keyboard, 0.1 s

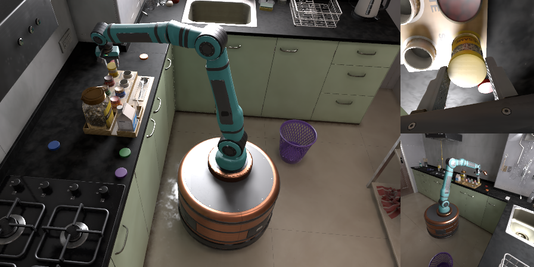R -456 1028 1448, -1 97 24, -100 0 -5, 49. Base. Camera 1953, 1 73 68, 100 -2 0

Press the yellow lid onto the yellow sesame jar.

> f2 x12
